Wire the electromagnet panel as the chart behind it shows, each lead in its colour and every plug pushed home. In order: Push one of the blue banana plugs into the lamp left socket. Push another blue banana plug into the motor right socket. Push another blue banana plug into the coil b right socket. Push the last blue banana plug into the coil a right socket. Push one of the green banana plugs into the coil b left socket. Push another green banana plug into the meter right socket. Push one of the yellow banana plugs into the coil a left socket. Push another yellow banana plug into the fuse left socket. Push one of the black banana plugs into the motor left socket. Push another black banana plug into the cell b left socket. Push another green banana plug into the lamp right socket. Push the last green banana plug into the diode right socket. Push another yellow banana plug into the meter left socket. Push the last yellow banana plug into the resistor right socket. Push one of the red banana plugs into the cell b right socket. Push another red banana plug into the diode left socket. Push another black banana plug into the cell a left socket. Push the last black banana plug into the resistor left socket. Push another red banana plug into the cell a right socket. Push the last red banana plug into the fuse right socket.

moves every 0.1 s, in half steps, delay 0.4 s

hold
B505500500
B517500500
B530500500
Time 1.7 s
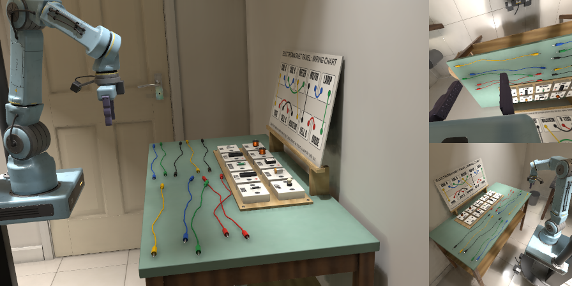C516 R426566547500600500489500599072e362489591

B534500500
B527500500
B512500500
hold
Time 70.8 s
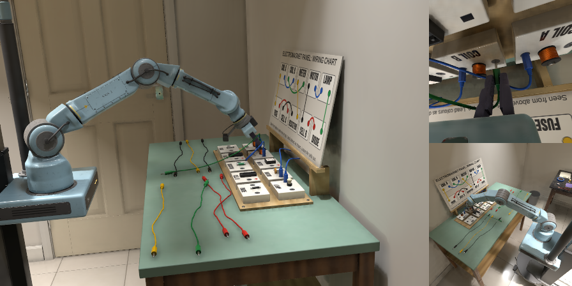C516 R540619657557582504492500600011e437545642

hold
R498516499
R498526499
R498534499
R498536499
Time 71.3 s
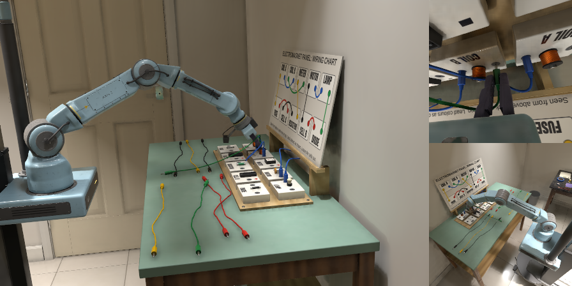C516 R540620657557582504492500600011e438545643

R500536500
R498528499
hold
R498526499
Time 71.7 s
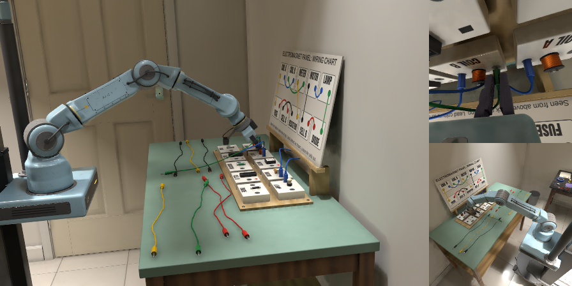C516 R540621657558581505492500600011e438546643

R500516500
R500506500
R498502499
hold
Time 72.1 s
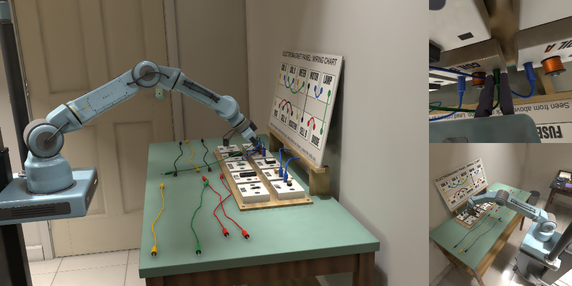C516 R540622657559581505492500600011e438546643

hold
R498502499500500503510
R498502499500500503505
hold
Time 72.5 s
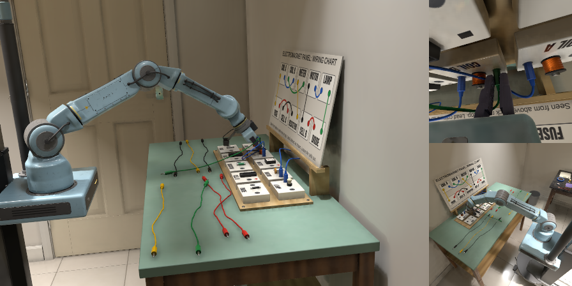C516 R541622657558582504492500600011e438546643

hold
hold
hold
R490486500499500502500
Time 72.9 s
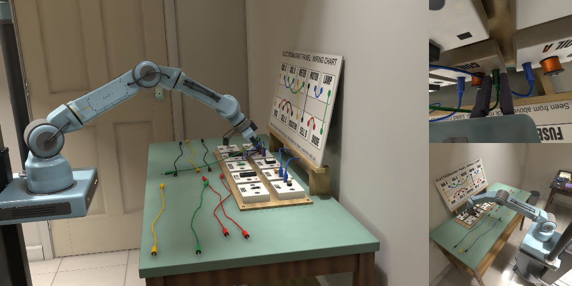C516 R540623658557582505492499600015e438546643

R479470501498500506500
R470458502497500516500
R470460502499500527500
R469458500498500534500
R464456500498500537505
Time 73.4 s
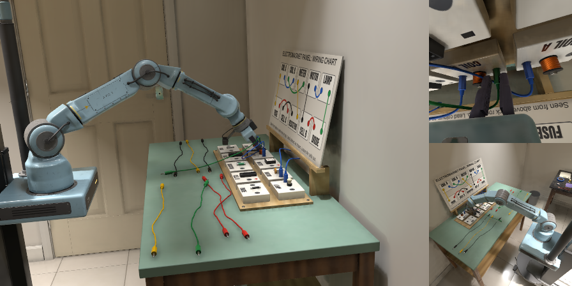C516 R539621658556583505492500600016e438545643

R462460500497498539500
R460466496497496542500
R457472493497496542500
R452476489496496540500
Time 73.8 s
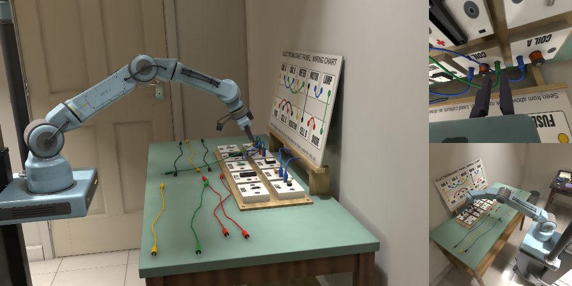C516 R533613658541591503492500600016e436541641

R445484489496496540500
R439492484496496540500
R430498479497496542500
R422504476496496540500
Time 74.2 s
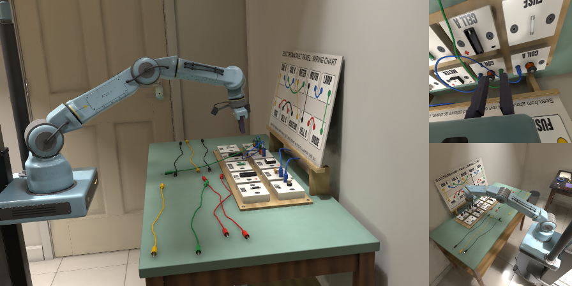C516 R523604657510600501490500600021e439543639

R414514469496496540500e487480503
R406520467494496542500
R401526464494496539500
R396532460494496539500
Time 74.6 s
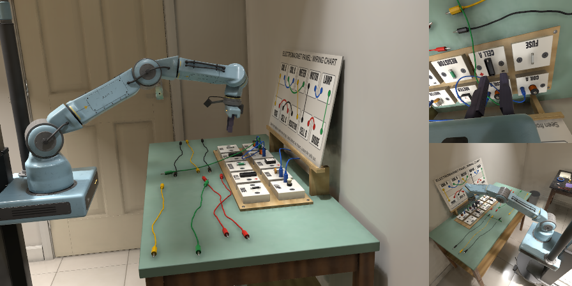C516 R509603653481598498488500599021e440544637

R395538459494496539500
R396540460494496539500
R396544460494496539500
R403546460493496538500
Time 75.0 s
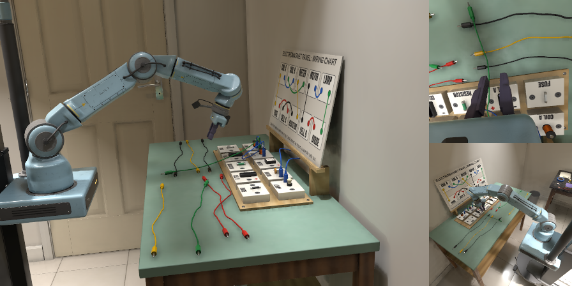C516 R492607646457590494486500599021e436538637

R420544466494498533500
R436540474495498529500e513524506
R455534482496498520500e511522509
R470530489498498512500e507516508
